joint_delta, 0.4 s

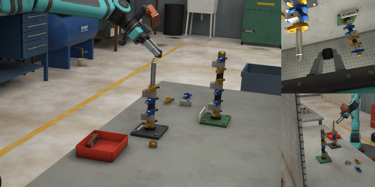R joints -75 -2 100 -48 60 75, 372 612 295, 73 22 -65, -29 96 0, 26. Camera 1331 -882 615, -55 79 -26, 81 58 5

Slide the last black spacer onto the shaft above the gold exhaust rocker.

R554442539522475442490
